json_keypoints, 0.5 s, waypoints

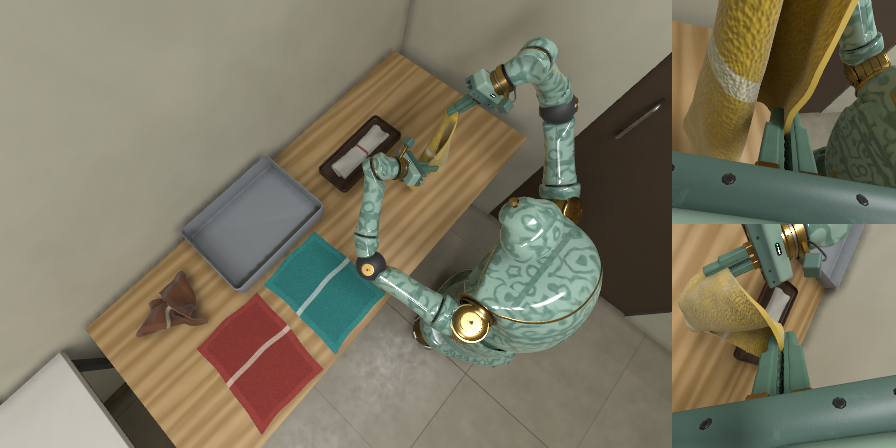R 575 -114 422, 43 48 -77, 50 58 64, 3. L 536 -52 243, -47 -78 -41, -88 41 23, 3. Base. Camera 379 514 1180, 25 -22 -94, -72 -70 -2
{"right": {"points": [523.8, -171.3, 514.4, 569.2, -120.7, 414.9, 580.8, -107.4, 429.5]}, "left": {"points": [592.4, 42.4, 291.5, 526.0, -47.0, 245.4, 546.3, -56.5, 240.2]}, "base": [0.0, 0.0, 0.000]}

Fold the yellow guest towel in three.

{"right": {"points": [538.5, -175.0, 512.2, 592.1, -130.7, 413.9, 603.9, -120.9, 426.8]}, "left": {"points": [597.3, 56.3, 333.7, 552.7, -27.5, 259.5, 572.0, -33.1, 257.0]}, "base": [0.0, -0.1, 0.000]}
